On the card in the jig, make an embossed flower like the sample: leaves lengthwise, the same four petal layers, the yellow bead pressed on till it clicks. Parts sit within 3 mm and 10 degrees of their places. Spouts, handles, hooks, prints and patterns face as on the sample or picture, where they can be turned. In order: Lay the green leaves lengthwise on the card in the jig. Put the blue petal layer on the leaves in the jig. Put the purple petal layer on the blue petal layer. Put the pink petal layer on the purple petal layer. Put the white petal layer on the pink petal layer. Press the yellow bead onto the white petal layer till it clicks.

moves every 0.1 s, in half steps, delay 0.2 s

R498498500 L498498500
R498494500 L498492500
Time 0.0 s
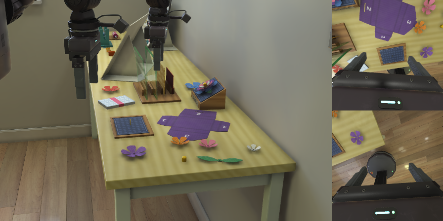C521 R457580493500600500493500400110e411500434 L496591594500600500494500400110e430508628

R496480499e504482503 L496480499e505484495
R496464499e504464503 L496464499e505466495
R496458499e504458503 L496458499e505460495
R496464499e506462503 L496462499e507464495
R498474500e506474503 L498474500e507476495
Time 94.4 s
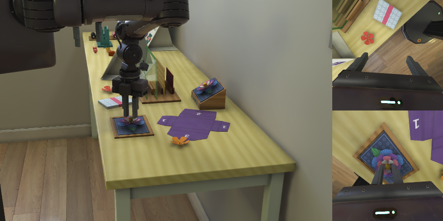C521 R473632586500600500591500460019e504534525 L428588657500600500443500418101e356508668

R506414517500500500540e487410513
R509418520500500500540e483416512
R507436518500500500540e486446509
R506460511e490464504
R504480504e493480504
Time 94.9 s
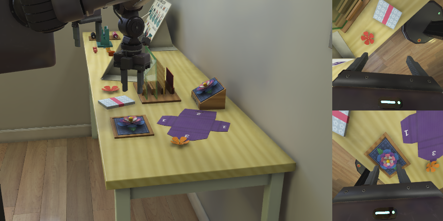C521 R475611590500600500591500460059e501515527 L427588657500600500443500418101e356508668

hold
hold
hold
hold
hold
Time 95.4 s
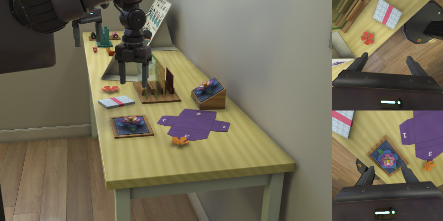C521 R476608591500600500591500460071e500512527 L428588657500600500443500418101e356508668

hold
hold
hold
hold
hold
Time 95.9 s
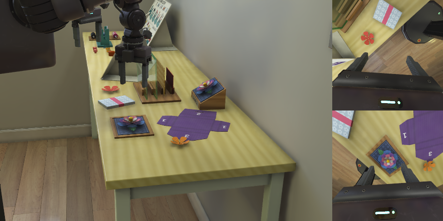C521 R476608591500600500591500460071e500512527 L428588657500600500443500418101e356508668

hold
hold
hold
hold
hold
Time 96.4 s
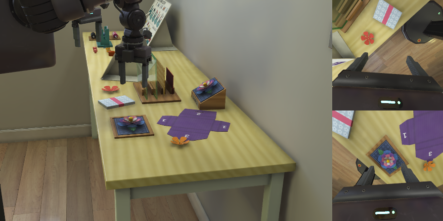C521 R476608591500600500591500460071e500512527 L428588657500600500443500418101e356508668

done
